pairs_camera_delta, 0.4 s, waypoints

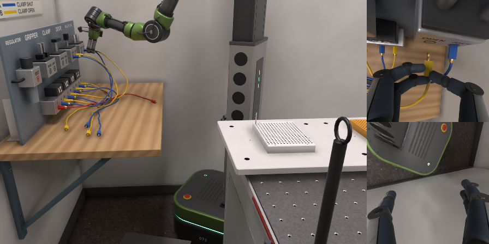R 311 9 1920, -39 84 36, -92 -34 -21, 126, tips 0 -75 146, 12 74 147, -12 74 147. L -505 -388 1713, -29 78 56, -2 -59 81, 1, tips 0 10 127, 12 -12 131, -12 -3 130. Base. Camera 1346, -1 -93 -37

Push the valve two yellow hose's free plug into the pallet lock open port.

R: position x=+0 y=+0 z=+0 rotation rx=+0.1 ry=+0.0 rz=+0.0 thumb thumb_x=+0 thumb_y=+0 thumb_z=+0 index index_x=+0 index_y=+0 index_z=+0 middle middle_x=+0 middle_y=+0 middle_z=+0 | L: position x=-22 y=+0 z=-2 rotation rx=-0.3 ry=+0.2 rz=+1.7 grip=-1 thumb thumb_x=+0 thumb_y=-17 thumb_z=-13 index index_x=+0 index_y=+16 index_z=-10 middle middle_x=+0 middle_y=+12 middle_z=-9 | base forward=+0 left=+0 turn_left=+0.0
